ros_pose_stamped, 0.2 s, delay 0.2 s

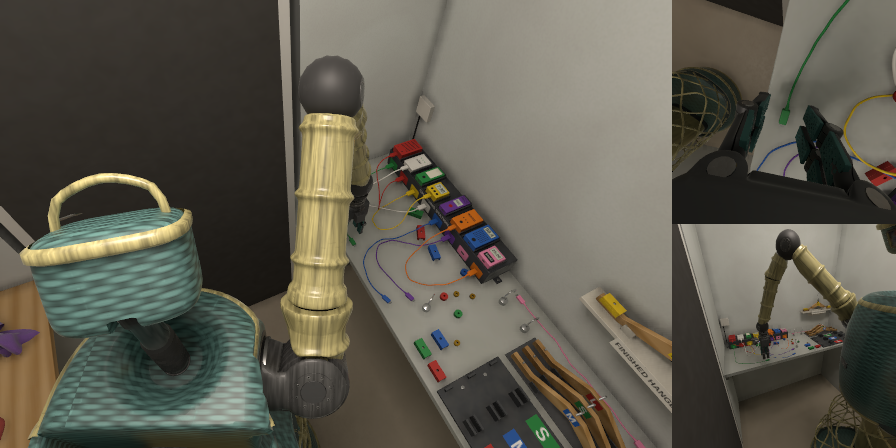R 627 -342 66, -1 0 -100, 43 -90 -1, 46. Base. Camera -158 -211 1180, 58 -6 -81, -2 -100 6
pose: {position: {x: 0.6272, y: -0.3420, z: 0.0658}, orientation: {x: -0.976, y: -0.219, z: 0.002, w: 0.003}}
gripper: {position: 0.0462}
base: {forward: 0.0000, left: 0.0000, turn_left: 0.000}

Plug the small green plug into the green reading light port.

pose: {position: {x: 0.6272, y: -0.3412, z: 0.0582}, orientation: {x: -0.976, y: -0.219, z: 0.002, w: 0.002}}
base: {forward: -0.0001, left: 0.0000, turn_left: 0.000}
